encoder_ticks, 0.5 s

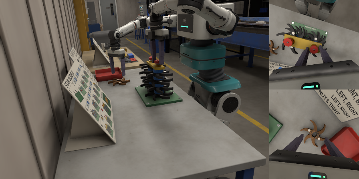R joints 92 45 -103 86 -88 79 5, 521 -270 876, 0 0 -100, 58 -81 0, 97. L joints 115 33 -99 121 -69 84 109, 341 99 1013, 0 0 -100, -42 91 0, 47. Torso joints 361. Base. Camera 657 1160 1272, -16 -92 -35, -98 20 -8
3098,2557,879,3023,1052,2949,2104,97,3355,2429,923,3425,1258,3002,3293,47,361,0,0,2048

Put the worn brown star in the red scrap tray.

3098,2557,879,3023,1052,2949,2104,97,3394,2424,883,3428,1275,2969,3745,7,361,0,0,2048
